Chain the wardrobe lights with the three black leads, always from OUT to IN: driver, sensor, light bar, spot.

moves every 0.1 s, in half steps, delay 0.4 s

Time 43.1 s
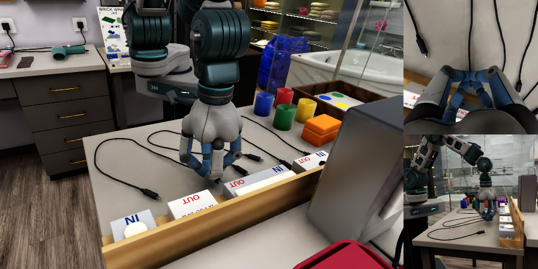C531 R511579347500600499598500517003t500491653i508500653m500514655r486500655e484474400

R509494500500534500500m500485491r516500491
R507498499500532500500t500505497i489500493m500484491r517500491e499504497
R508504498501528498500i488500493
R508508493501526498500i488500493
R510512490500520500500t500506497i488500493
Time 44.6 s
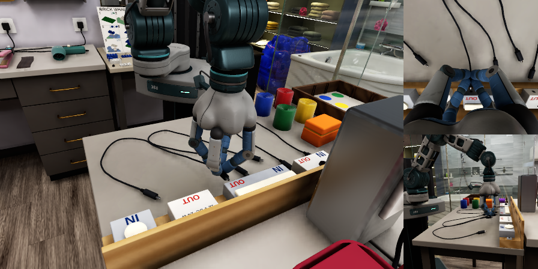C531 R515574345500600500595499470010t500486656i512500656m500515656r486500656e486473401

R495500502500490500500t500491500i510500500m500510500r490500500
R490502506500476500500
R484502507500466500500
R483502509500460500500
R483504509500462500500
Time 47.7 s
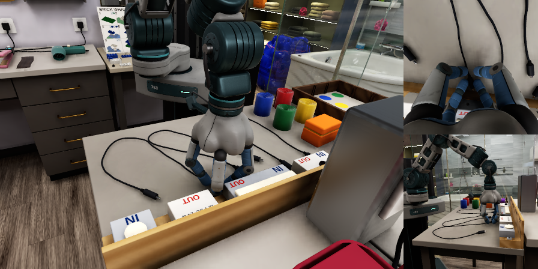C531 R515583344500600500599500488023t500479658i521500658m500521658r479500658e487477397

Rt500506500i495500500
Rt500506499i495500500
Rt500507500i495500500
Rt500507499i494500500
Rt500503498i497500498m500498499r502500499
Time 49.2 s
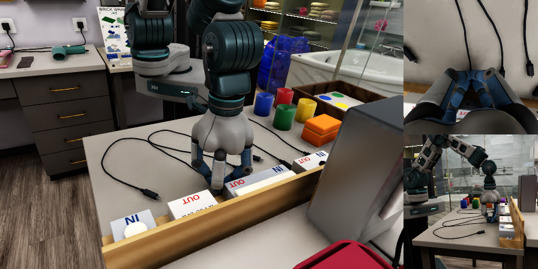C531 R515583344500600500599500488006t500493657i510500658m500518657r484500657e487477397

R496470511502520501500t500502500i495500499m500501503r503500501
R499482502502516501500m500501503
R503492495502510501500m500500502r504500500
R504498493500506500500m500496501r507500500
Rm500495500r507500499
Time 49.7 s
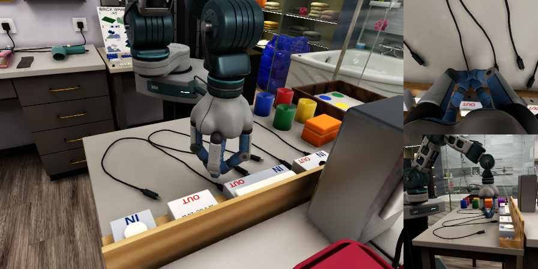C531 R514576347500600500597500477000t500492658i511500659m500512655r486500657e485473401

Rm500494499r508500498
Rt500504498i492500496m500497498r507500497
Rt500506497i489500495m500494497r509500495 B500500500
hold
Rm500494497
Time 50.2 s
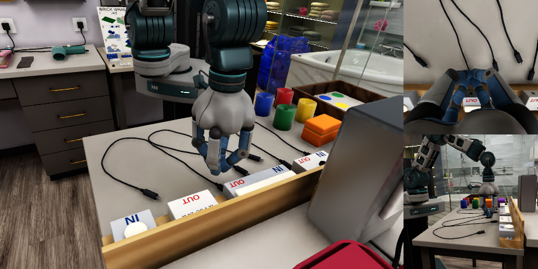C531 R514574346500600501595500470001t500491659i512500660m500511659r487500660e486473401

R496500500500490500500t500501498i494500496m500498498r505500497
R490502501500480500500t500492499i504500497m500506499r496500498
R484504505500468500500t500484499i512500497m500512499r489500498
R481504505500460500500t500485499i513500498m500512500r488500499
R482504504498460499500r491500500
R485504503498466499500i505500500
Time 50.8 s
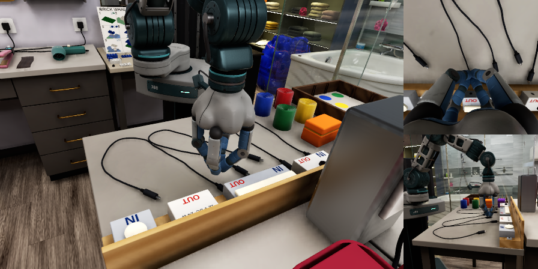C531 R514574346500600501596500473000t500491659i512500660m500511658r488500659e485473401

R489502503500474500500i501500500
R492502502500482500500m500501500
Rt500501500
R499500502500498500500i499500500
hold
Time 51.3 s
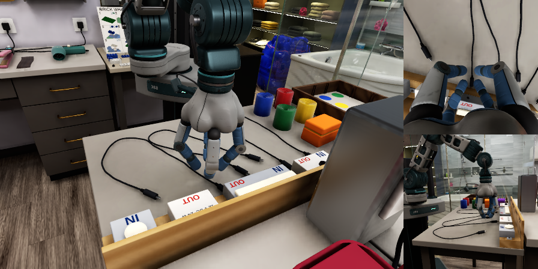C531 R510575347500600500600500505029t500475657i525500657m500523657r476500658e482472402

hold
hold
hold
hold
hold
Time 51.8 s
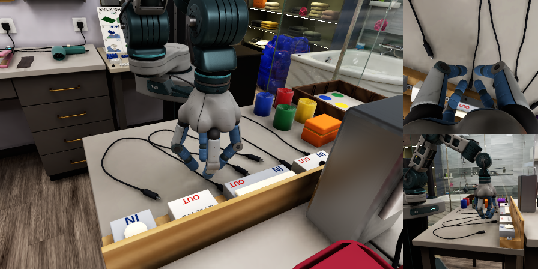C531 R509575348500600500599500514029t500476657i524500657m500524657r475500658e481472403

hold
R503508499500508500500
R506518501500518500500
R508526502500518500500
R506528501500514500500
R503524499
R500518500
R500512500
R499510502
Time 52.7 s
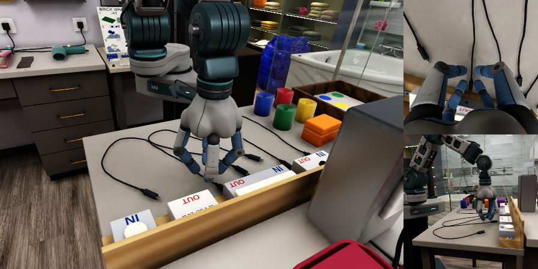C531 R510579348500600500600500504029t500476657i524500657m500524657r475500658e483473401

hold
R500502500
hold
Rt500504500i495500500m500495500r505500500
hold
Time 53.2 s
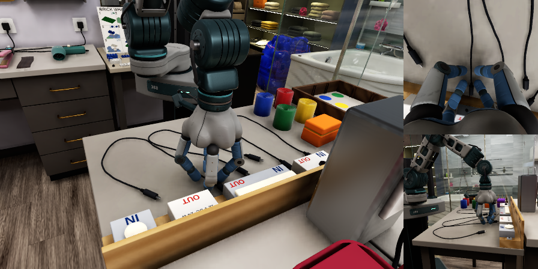C531 R510583348500600500600500501029t500476657i524500657m500524657r475500658e484475399

Rt500504500i495500500m500495500r505500500
Rt500504500i495500500m500495500r506500500
Rt500504500i495500500m500495500r505500500
Rt500504500i495500500m500495500r505500500
Rt500504500i495500500m500495500r506500500
Rt500504500i495500500m500495500r505500500
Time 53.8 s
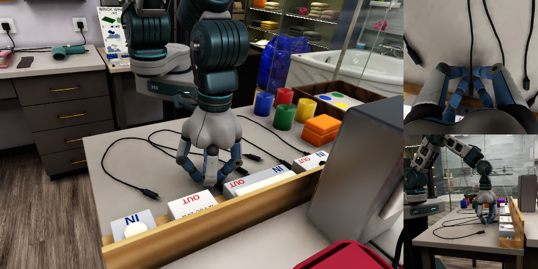C531 R510583348500600500600500501021t500480657i520500657m500520658r480500658e484475399

Rt500504500i495500500m500495500r506500500
Rt500504500i495500500m500494500r506500500
Rt500505500i494500499m500494499r506500499
Rt500505500i493500499m500493499r508500499
R497504505502504501500t500506499i492500498m500491498r509500498
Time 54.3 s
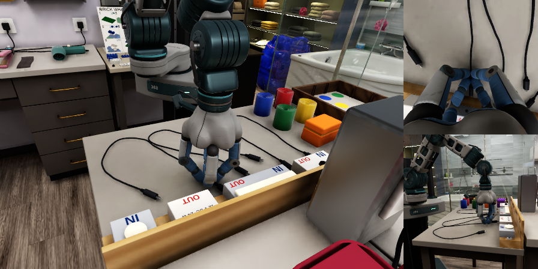C531 R510583348500600500600500501008t500486657i513500658m500513658r487500658e484475399

R490504513502508501500t500508499i491500498m500491498r509500498
R486506522502510501500t500508498m500490497r510500497
R484506525502512501500t500509498i491500497
R485506523502510501500t500514492i480500489m500479489r521500489
R487506518502508501500t500525484i463500475m500462474r538500474
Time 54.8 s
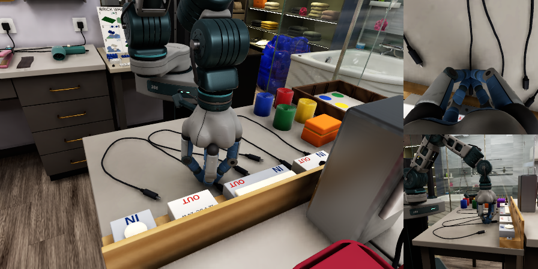C531 R511583348500600500600500500003t500489659i511500660m500511660r489500660e484475399

R491506511t500522485i467500477m500467477r534500477
Rt500509492i484500488m500483487r517500487
Rt500494497i503500495m500503495r497500495
Rt500490499i510500498m500510497r490500497
Ri509500499m500510498r490500498
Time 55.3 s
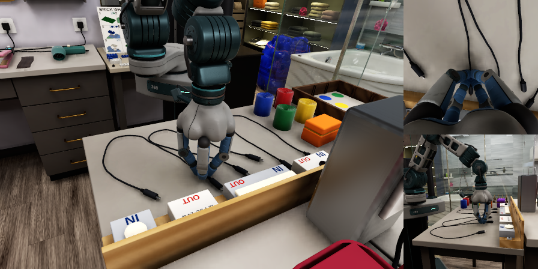C531 R508583353500600499600500491000t500491660i509500661m500510661r490500661e482472403

hold
Rt500498500m500503500r497500500
hold
R500494500
R500482500
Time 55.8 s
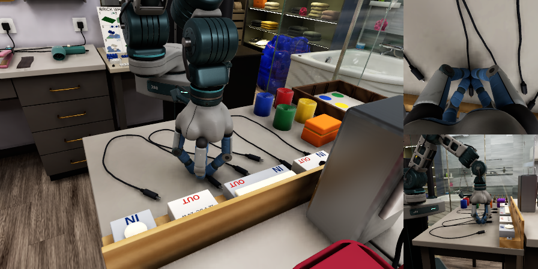C531 R507584353500600500600500491015t500482657i516500657m500517657r483500657e482472403

R500476500t500494500i507500500m500506500r494500500
R500478500
R500486500t500495500
hold
Rt500499500
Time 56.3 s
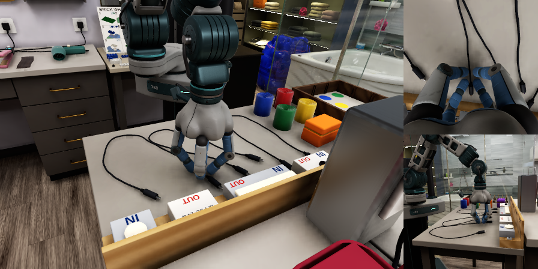C531 R507582353500600500600500491020t500480657i519500658m500520657r480500657e481472403

hold
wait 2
R509502489
R516504479500498500500
R520510477500496500500
R519514479
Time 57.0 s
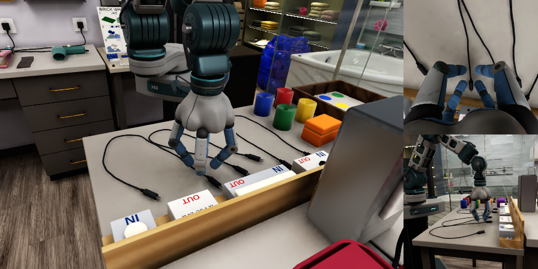C531 R507579353500600500600500491033t500474658i526500658m500526657r474500657e480470405

R512514486
R507514492
R501512498
R500510500500498500500
hold
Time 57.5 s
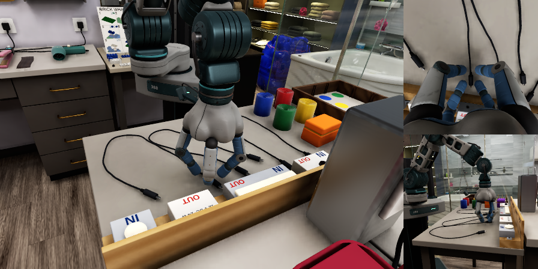C531 R511581348500600500600500493033t500474658i526500658m500526657r474500657e484473401

R500502500
hold
Rt500506500i493500500m500495500r505500500
Rt500505500i495500499m500496500r504500500
Rt500509496i486500493m500487494r513500494
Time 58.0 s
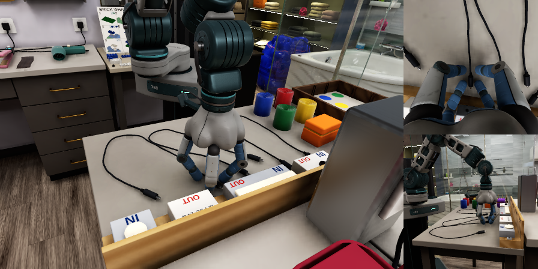C531 R512583348500600500600500494033t500474658i526500658m500526657r474500657e485475399

Rt500504500i495500500m500496500r504500500
Rt500503501m500498501r503500501
Rm500506503r494500503
Rt500502500i499500501m500501501r499500501
Rt500504497i494500496m500494497r506500497
Rt500506497i492500496m500490496r510500496
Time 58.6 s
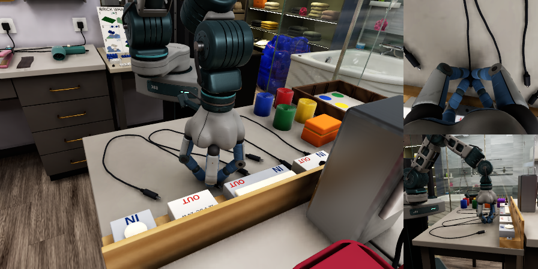C531 R512583348500600500600500494016t500482656i516500655m500518655r482500655e485475399

Ri492500496m500491496r510500496
Rt500502500i497500499m500494498r506500498
hold
R501500498r506500497
hold
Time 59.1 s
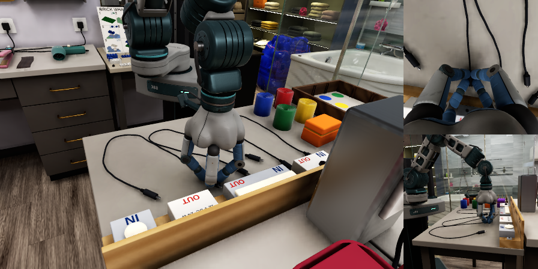C531 R512583348500600500600500494011t500487655i512500655m500517656r483500656e485475399

R502500497
hold
hold
hold
Rt500501499
